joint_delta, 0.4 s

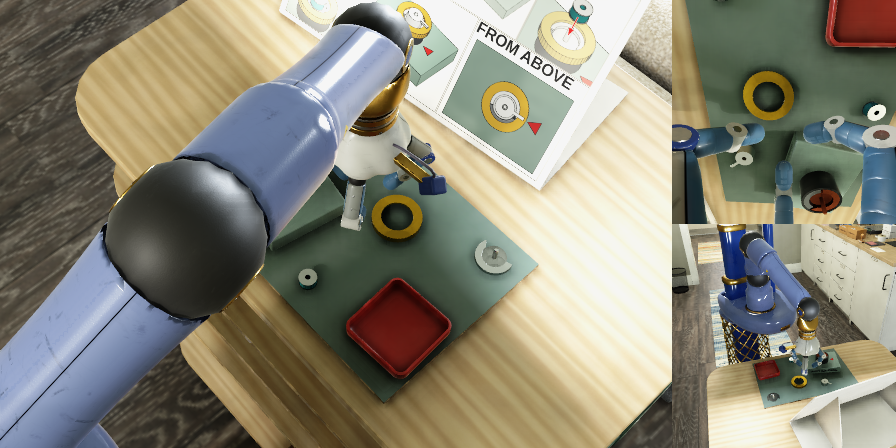R joints 37 46 36 85 -29 59 -126, 577 -128 49, 1 0 -100, -67 74 0, 43, tips 0 -29 134, 25 15 133, -26 15 133. Torso joints 485. Base. Camera 84 -344 933, 44 22 -87, 45 -89 0

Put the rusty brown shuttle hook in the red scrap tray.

R430432507568531494638483t500507499i490494500m510494500
